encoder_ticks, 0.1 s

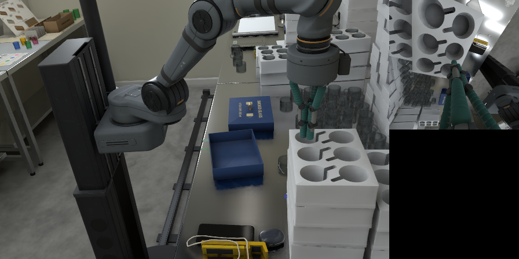R joints 35 -3 32 55 -37 115 -35, 539 -301 337, 0 2 -100, -57 -82 -2, 2. Torso joints 803. Base. Camera 376 -1042 796, -11 86 -50, 99 6 -11
2442,2016,2412,2674,1625,3355,1649,2,803,0,0,2048

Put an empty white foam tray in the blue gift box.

2454,2017,2445,2617,1601,3386,1591,0,803,0,0,2048
